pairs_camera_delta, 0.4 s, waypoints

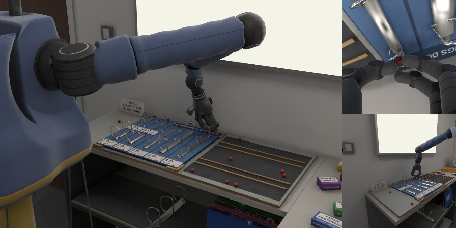R 185 71 1911, 32 81 49, -47 -32 83, 0, tips 0 -14 159, 15 14 162, -15 3 156. Base. Camera 1599, -1 -93 -36

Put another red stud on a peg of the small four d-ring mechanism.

position x=+1 y=+7 z=+4 thumb thumb_x=+0 thumb_y=+8 thumb_z=-5 index index_x=+0 index_y=-14 index_z=-9 middle middle_x=+0 middle_y=+0 middle_z=+0 | base forward=+0 left=+0 turn_left=+0.0
